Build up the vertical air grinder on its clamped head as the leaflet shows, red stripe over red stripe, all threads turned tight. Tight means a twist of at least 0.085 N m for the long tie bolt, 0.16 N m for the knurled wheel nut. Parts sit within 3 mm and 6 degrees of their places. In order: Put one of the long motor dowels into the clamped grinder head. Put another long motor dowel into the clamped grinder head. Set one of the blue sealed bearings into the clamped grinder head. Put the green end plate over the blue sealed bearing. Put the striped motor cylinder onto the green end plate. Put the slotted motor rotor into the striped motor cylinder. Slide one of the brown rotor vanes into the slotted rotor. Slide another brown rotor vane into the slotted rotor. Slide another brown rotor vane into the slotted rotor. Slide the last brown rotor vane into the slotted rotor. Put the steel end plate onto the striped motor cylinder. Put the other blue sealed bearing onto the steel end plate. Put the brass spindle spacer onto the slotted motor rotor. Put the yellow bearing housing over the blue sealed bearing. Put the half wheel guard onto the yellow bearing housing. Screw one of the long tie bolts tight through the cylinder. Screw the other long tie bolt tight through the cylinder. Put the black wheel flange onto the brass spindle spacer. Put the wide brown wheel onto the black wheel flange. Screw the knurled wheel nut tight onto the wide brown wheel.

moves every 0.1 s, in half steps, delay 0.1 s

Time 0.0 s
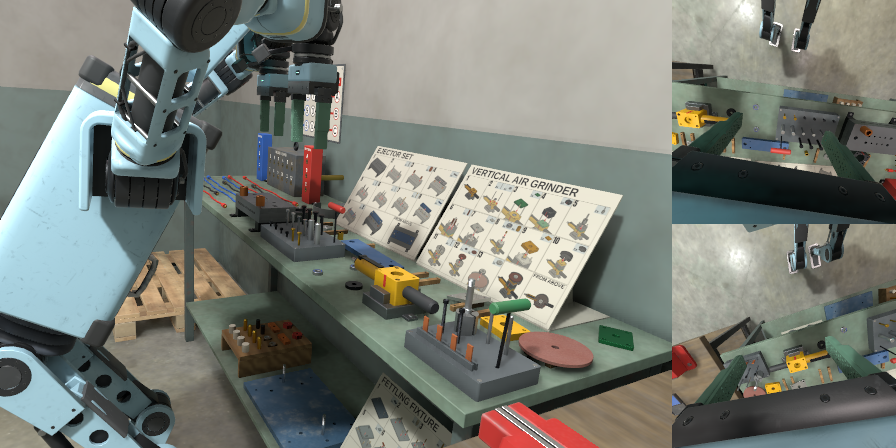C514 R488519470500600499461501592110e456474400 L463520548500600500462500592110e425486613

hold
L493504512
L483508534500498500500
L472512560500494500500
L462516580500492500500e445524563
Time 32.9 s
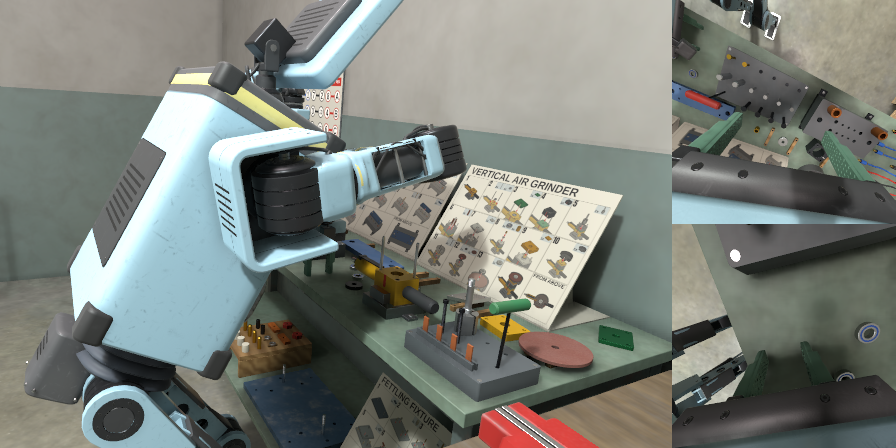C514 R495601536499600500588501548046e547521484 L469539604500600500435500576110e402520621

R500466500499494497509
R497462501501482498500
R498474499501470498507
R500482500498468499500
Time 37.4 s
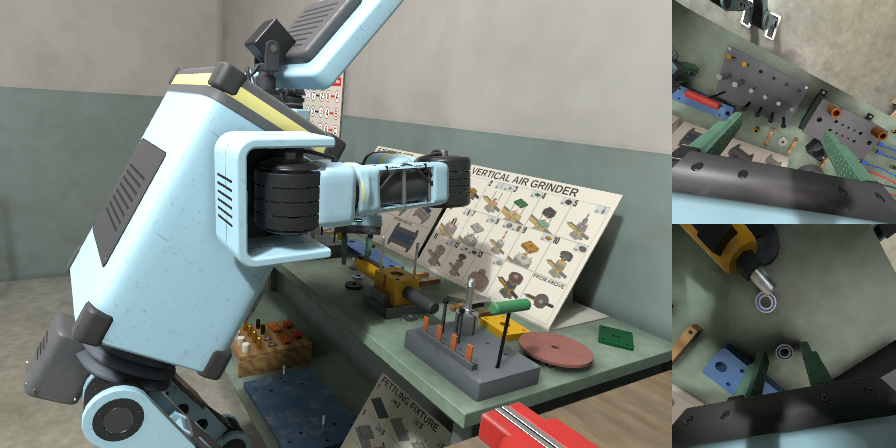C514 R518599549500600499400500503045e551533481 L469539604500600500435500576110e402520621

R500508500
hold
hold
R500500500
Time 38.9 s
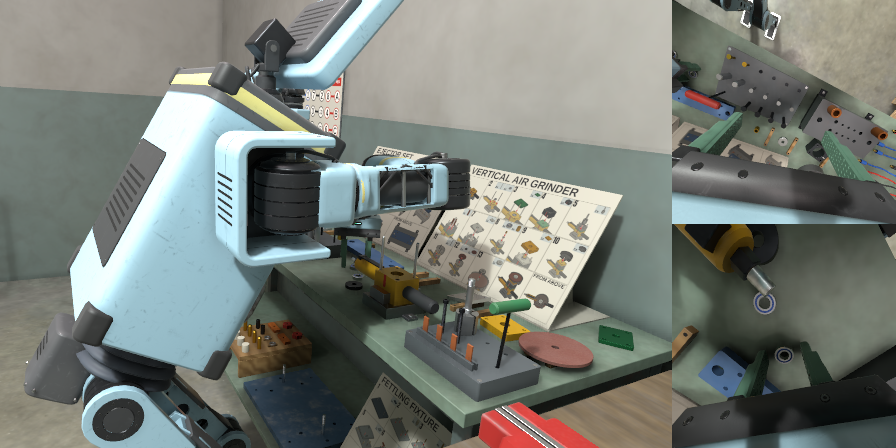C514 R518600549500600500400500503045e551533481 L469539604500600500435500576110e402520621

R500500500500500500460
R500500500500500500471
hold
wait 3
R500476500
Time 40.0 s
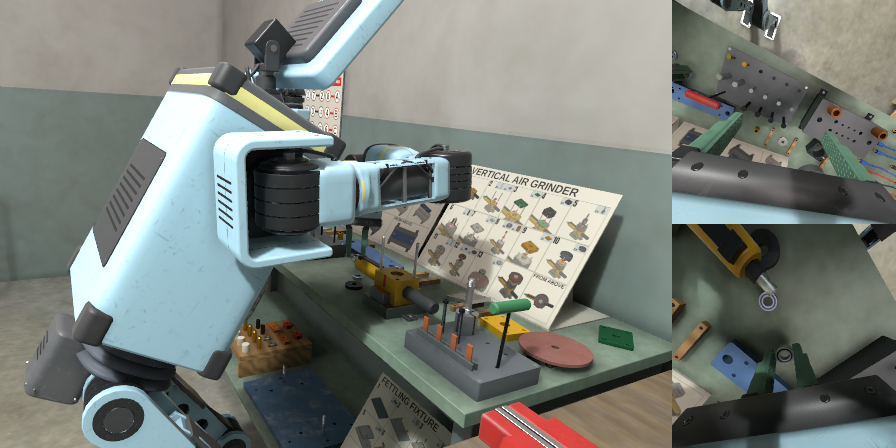C514 R518591549500600500400500503024e552529480 L469539604500600500435500576110e402520621

R500432500
R500432500
R500434500
R501430498500502500500
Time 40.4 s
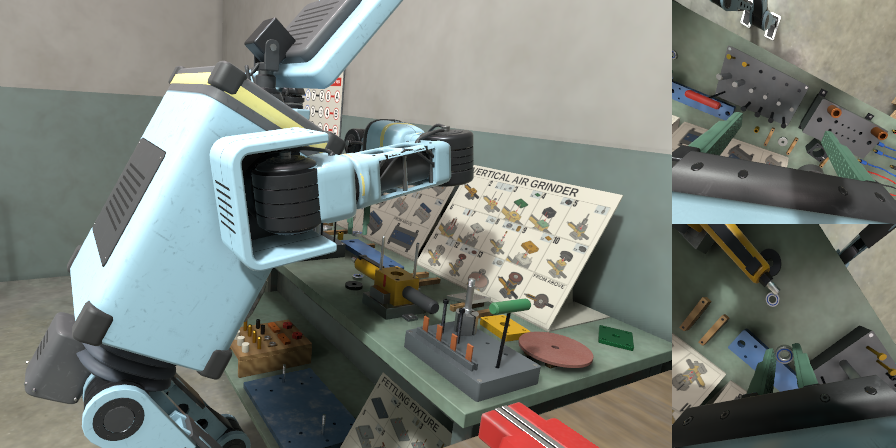C514 R518576549500600500400500503024e551520480 L469540604500600500435500576110e402520621

R503430492500506500500
R505428481500514500500
R509428469500524500500
R516436450500540500500
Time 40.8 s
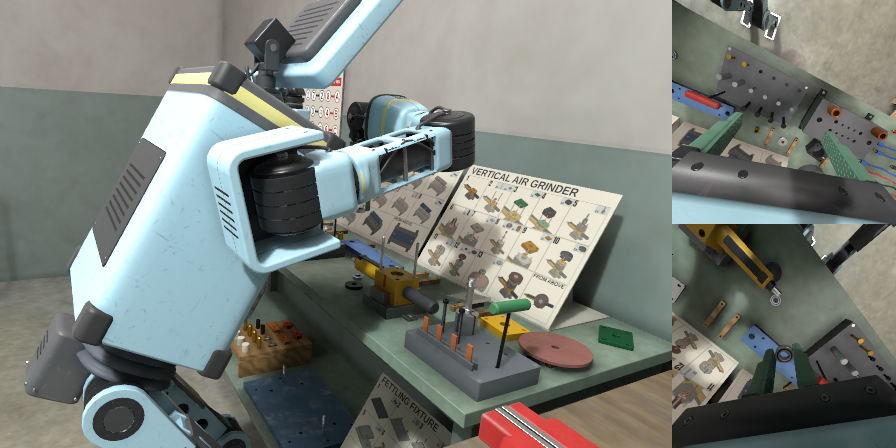C514 R518560547500600500400500508024e550512477 L469540604500600500435500576110e402520621

R520448433500554500500e520456439
R525466420500564500500
R527480414500568500500
R528492412500570500500
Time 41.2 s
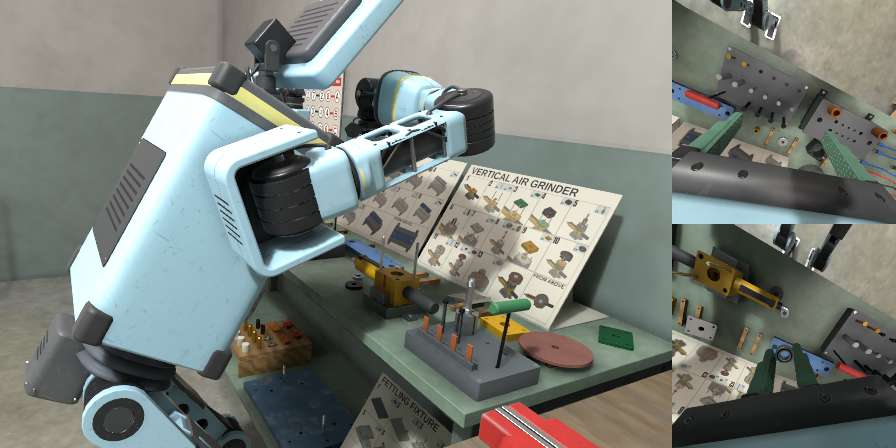C514 R522549533500600500410500544024e555504464 L469540604500600500435500576110e402520621

R526498412500570500500
R527502410500572500500e517486406
R527508410500572500500e512488404
R528520412500570500500e509500405
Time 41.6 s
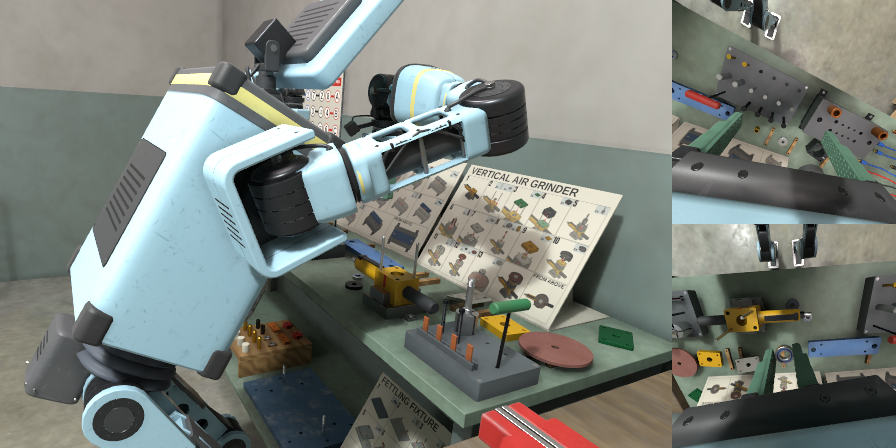C514 R528548514500600500445500584024e560501445 L469539604500600500435500576110e402520621

R526536416500568500500e508512409
R522562429500558500500e509526422
R518584445500544500500e511538442
R510594467500526500500e512544473
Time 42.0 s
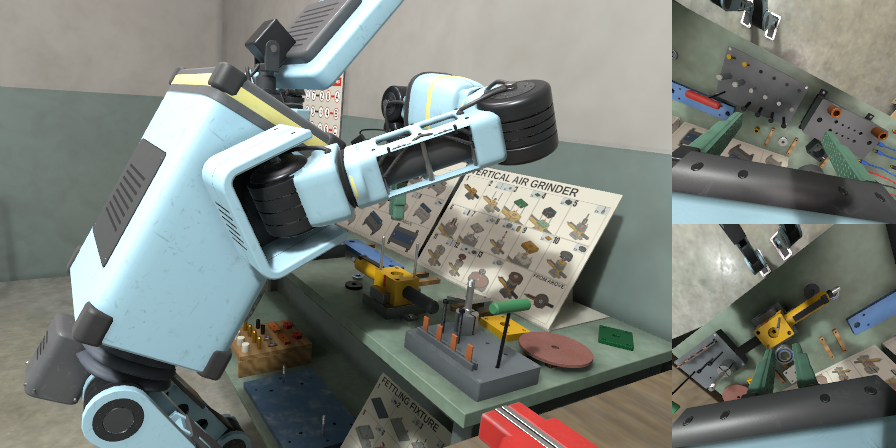C514 R533556496500600500491500600024e562503425 L469539604500600500435500576110e402520621

R505590487500510500500e514544492
R501572496500502500500e509532503
R500548500e507524505
R499522502
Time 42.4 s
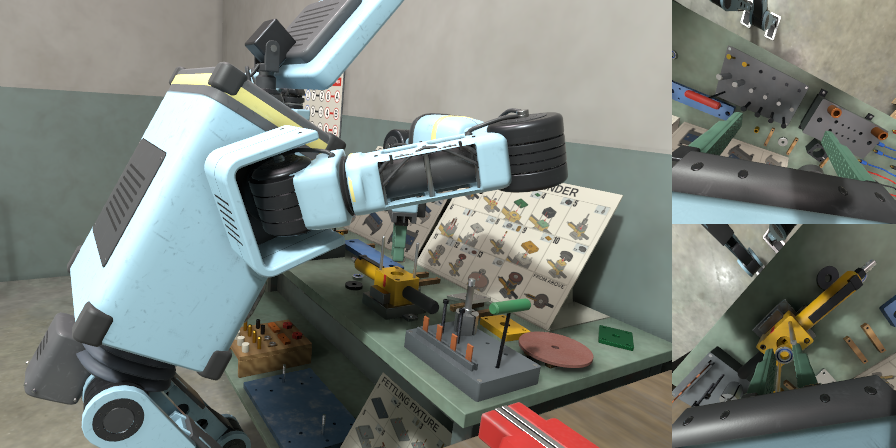C514 R535575491500600500504500600024e565512421 L469540604500600500435500576110e402520621

R500508500500500500500
hold
R500498500
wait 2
R502504501500500489500
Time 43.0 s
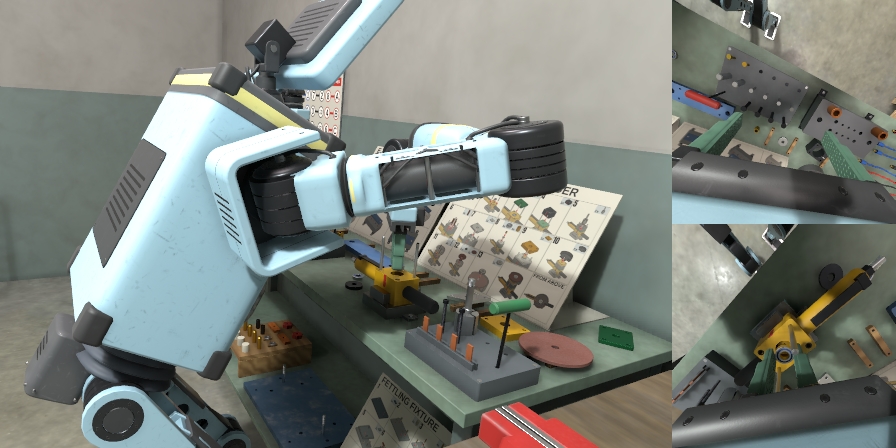C514 R535578492500600500504500600024e565514422 L469539604500600500435500576110e402520621

R502506501499500478500
R500506500500500477500
R500506500501500481500
R502504501500500489500
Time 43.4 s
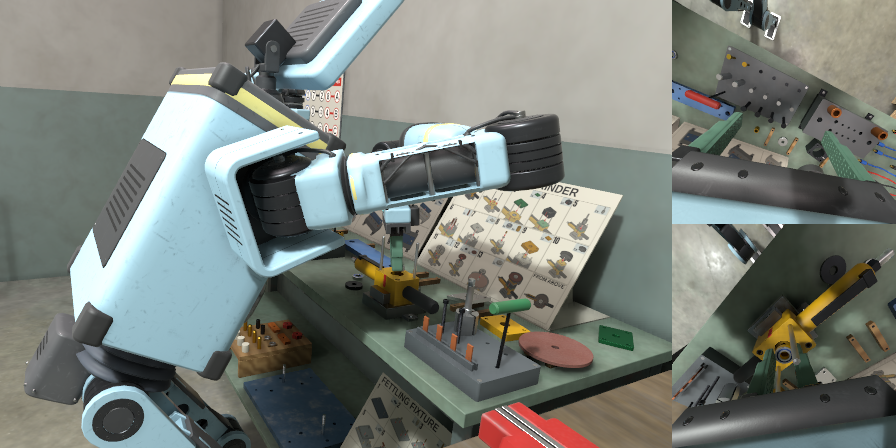C514 R535579492512599500504500600024e565512425 L469539604500600500435500576110e402520621

hold
hold
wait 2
R501500498
hold
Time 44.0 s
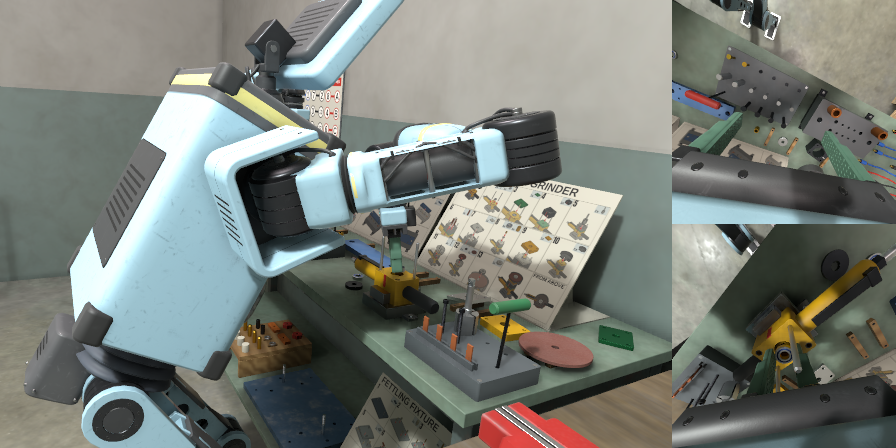C514 R535580492516599500504500600024e565511427 L469539604500600500435500576110e402520621

hold
hold
R498504499
R498508499498500499500
R496506501
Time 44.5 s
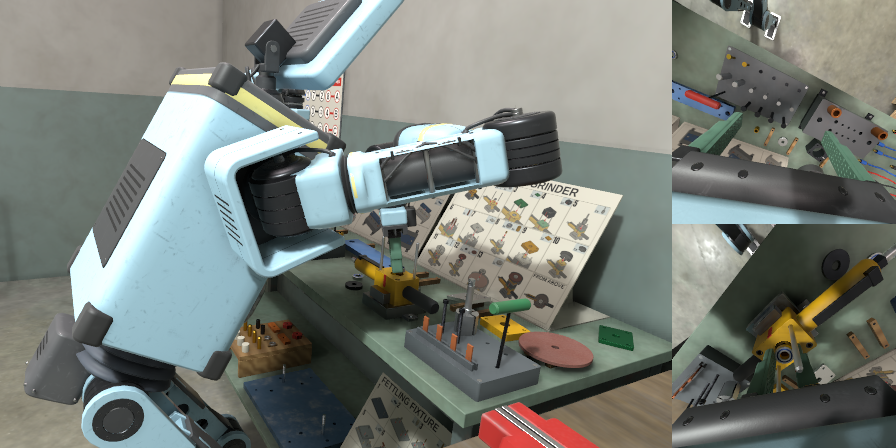C514 R535580491516599500504500600024e565512427 L469539604500600500435500576110e402520621

R496504501
hold
R498504499
R498504499501500504500
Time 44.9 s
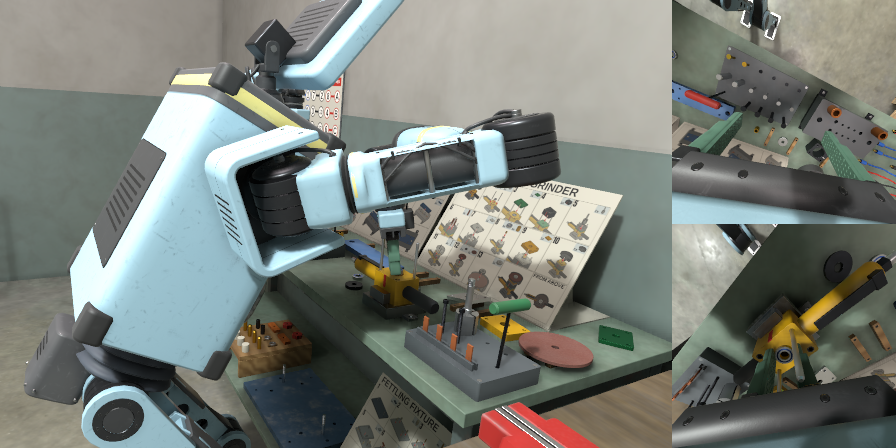C514 R534581491517599499504501600024e565512428 L469539604500600500435500576110e402520621

R498502499500500506500
R498502499500500511500
R498502499500500511500
R498500499500500513500
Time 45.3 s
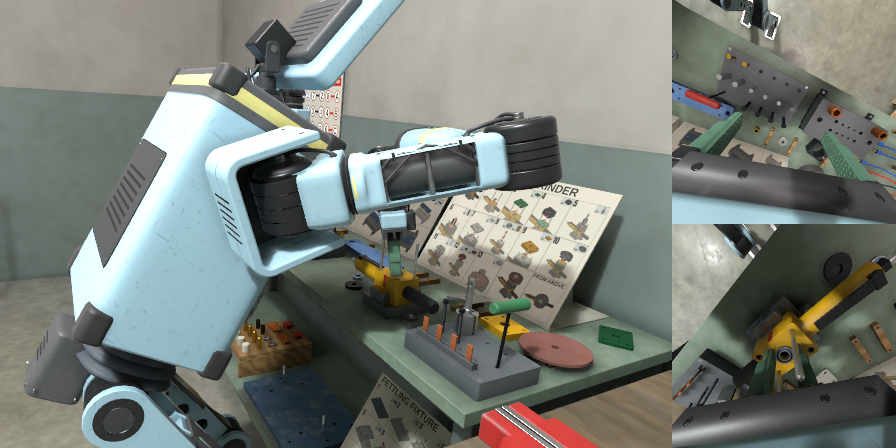C514 R535582491513599499504500600024e565513427 L469539604500600500435500576110e402520621

R498500499500500513500
R498500499500500511500
R498500499500500511500
hold
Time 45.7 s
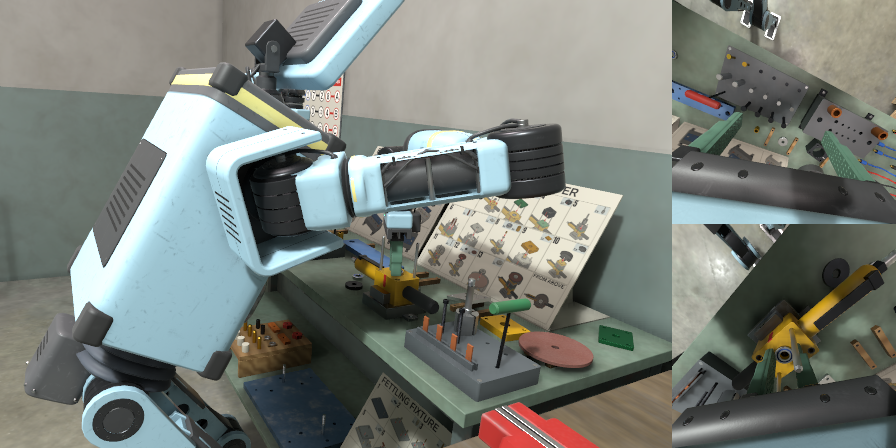C514 R535582491504600499504500600024e566515424 L469539604500600500435500576110e402520621

hold
hold
R498500499500500500512
hold
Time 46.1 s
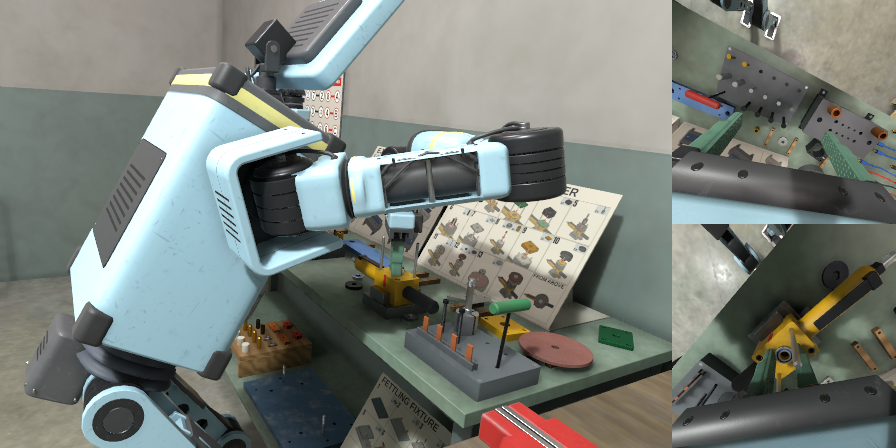C514 R535582492501600499504500600024e566516423 L469539604500600500435500576110e402520621

hold
hold
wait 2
R500472500e496480494
R500440500e490464492
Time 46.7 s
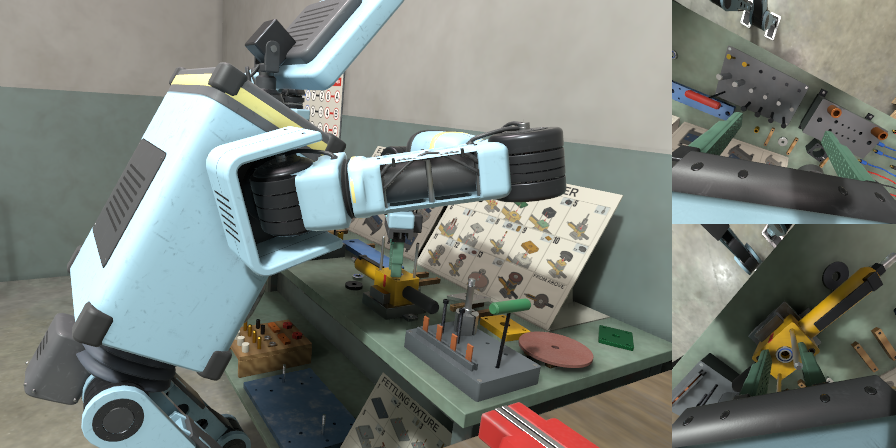C514 R534581491501600499504501600036e566516423 L469539604500600500435500576110e402520621

R504414499500504500500e486454486
R514404497499510502506e484456479
R544416491500524506500e486472463
R574442484501542509511
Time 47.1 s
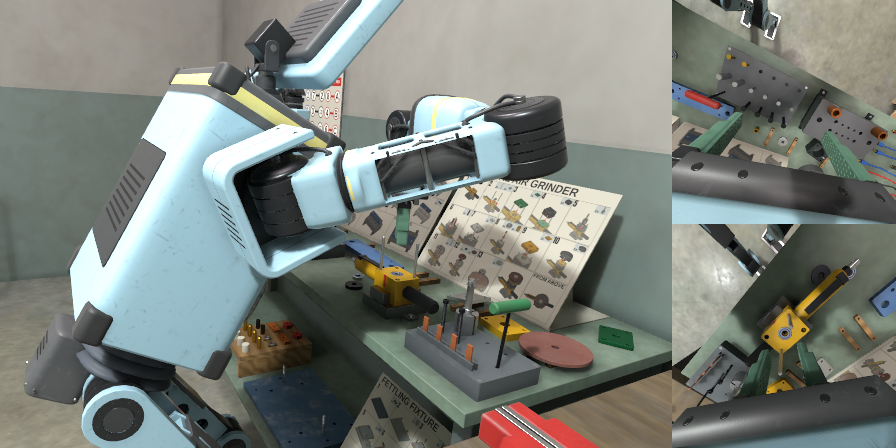C514 R537562491500600500509500600042e563507420 L469539604500600500435500576110e402520621

R595472479503554510500
R604492478505558510507
R606500479505560510500
R608500480505562510506e495514468
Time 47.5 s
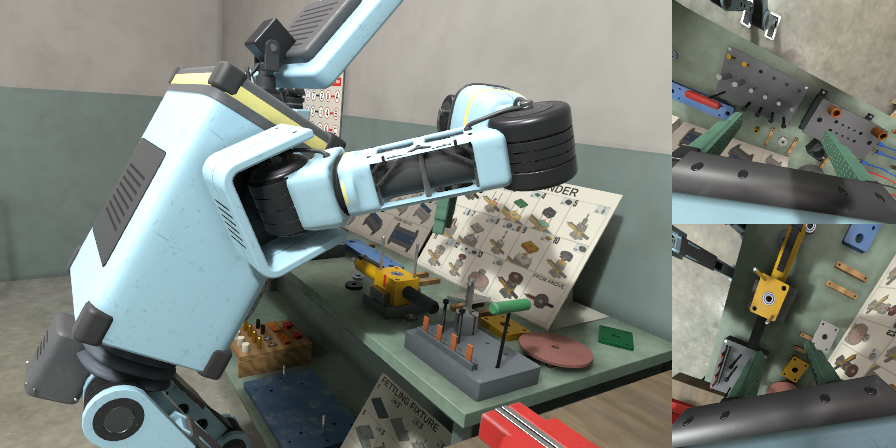C514 R557557487492600504547500588055e561509409 L469540604500600500435500576110e402520621

R609500480507562509500
R609500480509560505506
R609502480509560505500
R609500480511560504507
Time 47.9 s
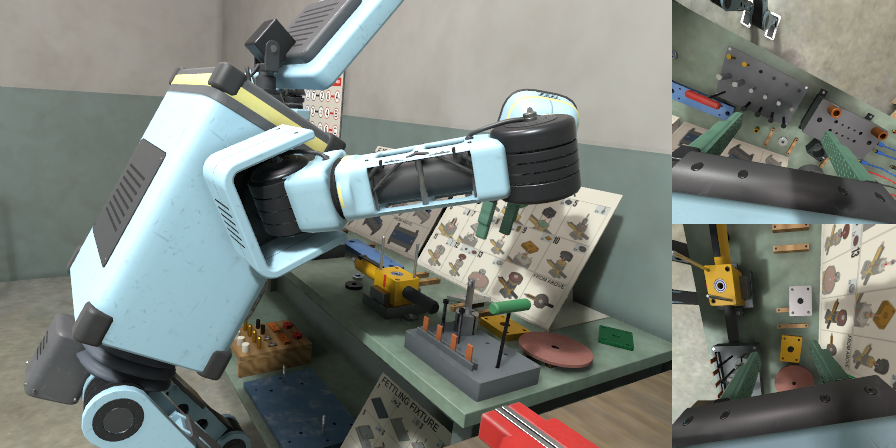C514 R581557482489599513582501558067e561512404 L469539604500600500435500576110e402520621

R611500481512560502500
R611500481510560502506e504502508
R611498483511560500500e505498515
R612498484511560498506e508502520
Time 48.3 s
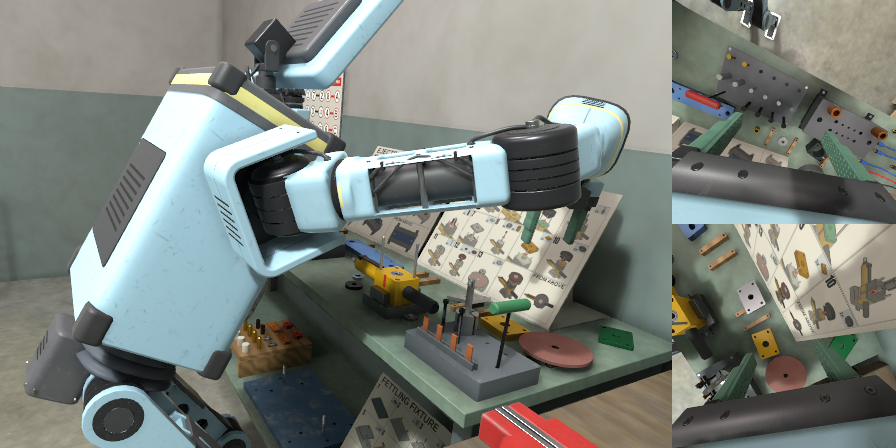C514 R605557477495597525599501516080e561515404 L469539604500600500435500576110e402520621

R611508483511558498500e507506522
R604516485511556498504e511512528
R590532486510548495500e511516523
R576548490507540494500e511526521
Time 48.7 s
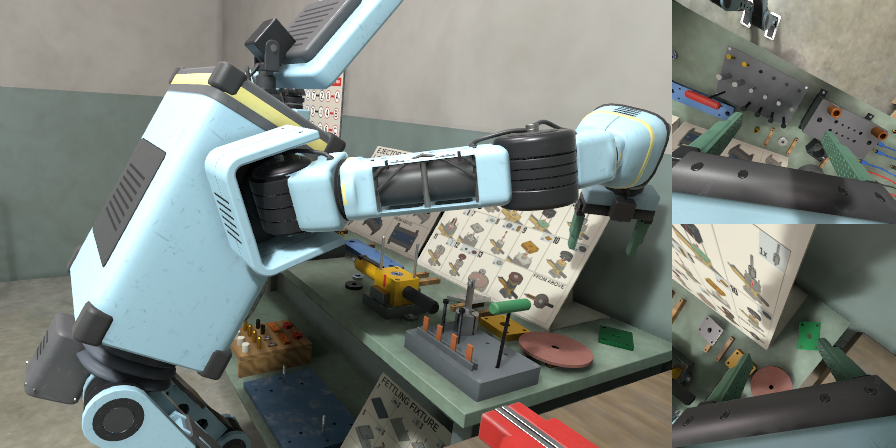C514 R628559473507594533596502473090e563516409 L469540604500600500435500576110e402520621

R556560493504530495500e509526516
R537568497503518497500e507528509
R522570499503510497500
R508570501
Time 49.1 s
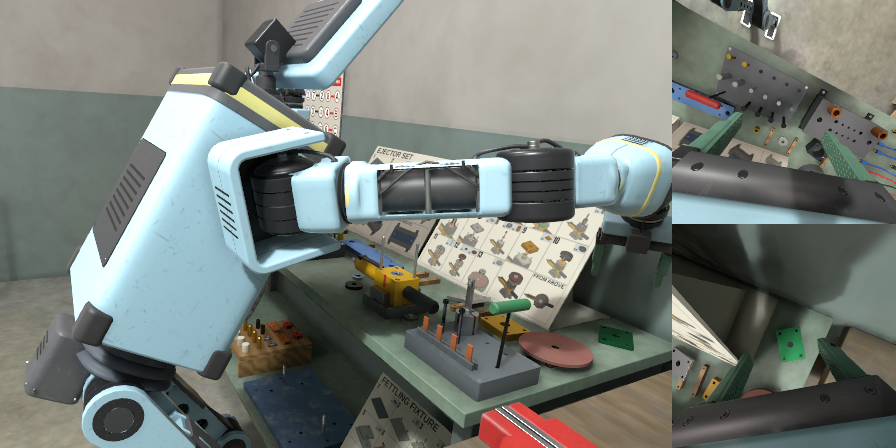C514 R639573471516593533589501455090e565522412 L469539604500600500435500576110e402520621

R502568501
R502566501500500500500
R500556500
R499542502
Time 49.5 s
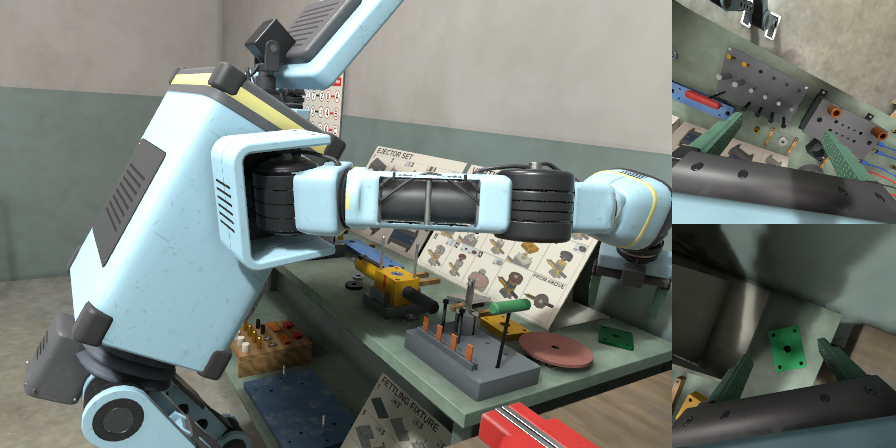C514 R640587471517593533589501454090e566528412 L469539604500600500435500576110e402520621

R499522502
R499506502
R500500500
hold
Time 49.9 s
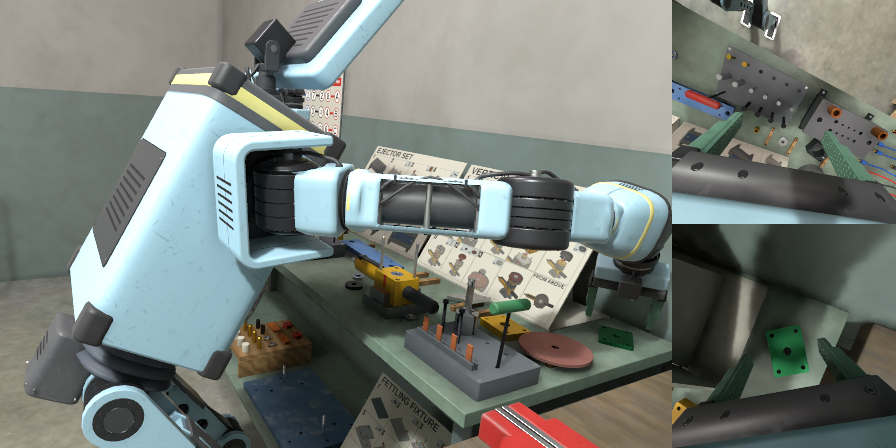C514 R640591471517593533589501454090e566531413 L469539604500600500435500576110e402520621

R500504500500500500490
R502520501500502500500
R504538501500504500488
R502542501
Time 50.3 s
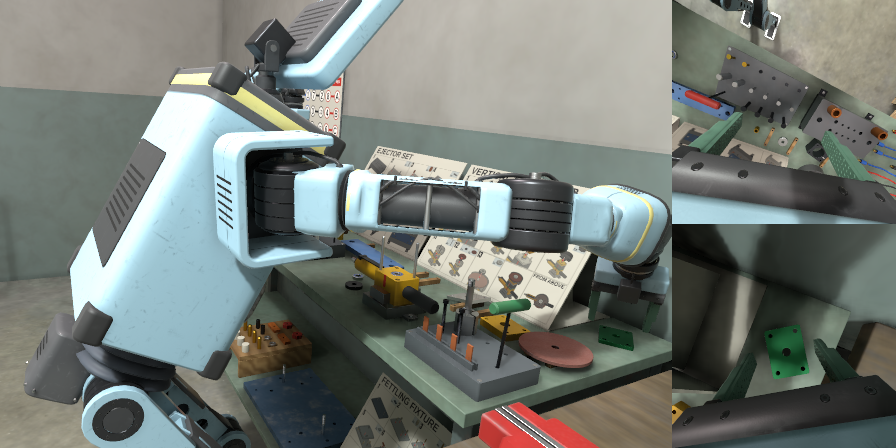C514 R640594471517593533588501453078e566532413 L469539604500600500435500576110e402520621

R502532501
R500518500
R499504502501500498500
hold
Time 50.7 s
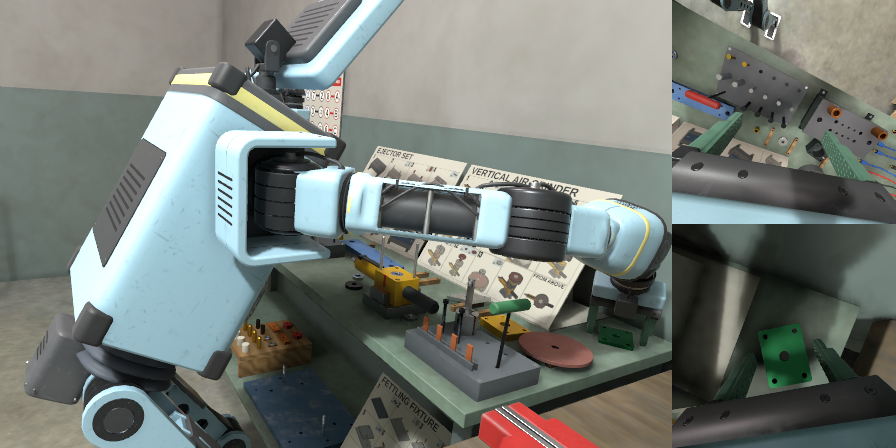C514 R641600471518593533588500452078e566535414 L469539604500600500435500576110e402520621

R500500500
R500500500500500500460
R500500500500500500460
R500500500500500500460
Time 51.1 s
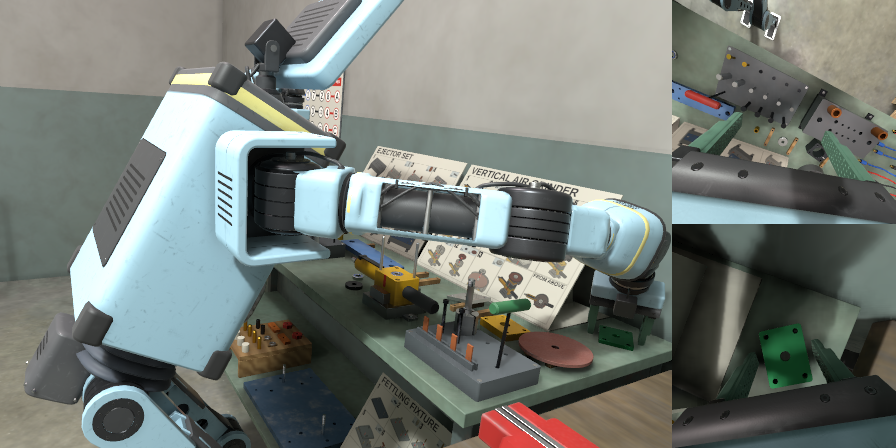C514 R641600472518593533588500452067e566535413 L469539604500600500435500576110e402520621

R500500500500500500460
R500500500500500500490
R500500500500500500490
R500500500500500500490
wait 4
R500478500
R500454500
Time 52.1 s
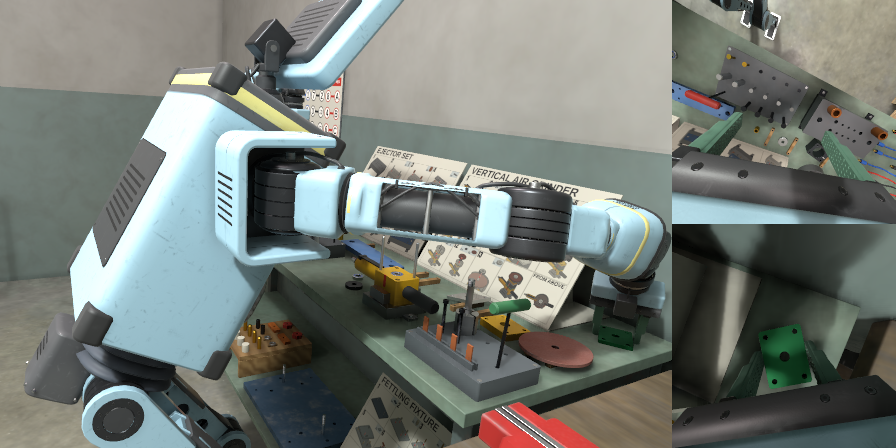C514 R640600471518593533588500452057e566535413 L469539604500600500435500576110e402520621

R500438500
R501436498
R503434499
R500434500
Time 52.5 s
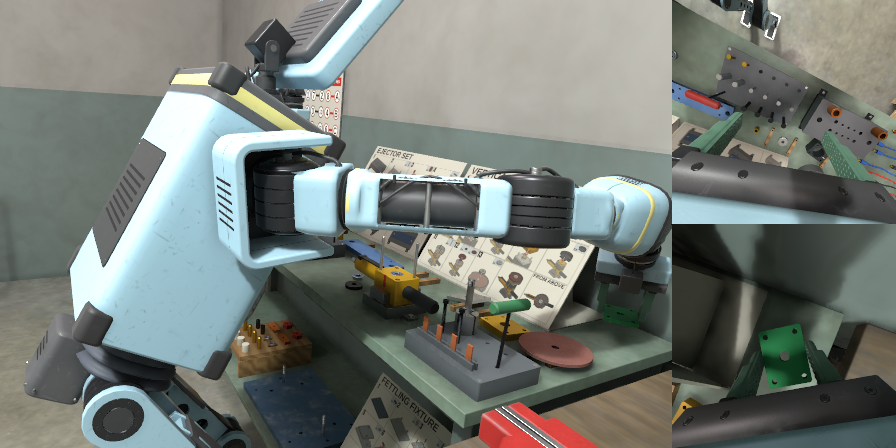C514 R641587471518593533588500452057e566530412 L469539604500600500435500576110e402520621

R500436500
R498434499e499464504
R495432502
R488430504500498500500
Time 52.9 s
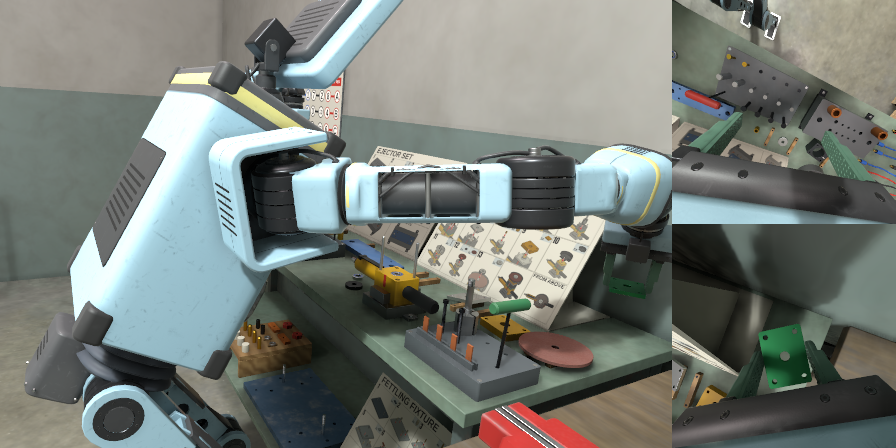C514 R640572471518592533588500452057e565524412 L469539604500600500435500576110e402520621

R475434506499492502500
R461434507500488500500
R440444512500482500500
R422456516500476500500
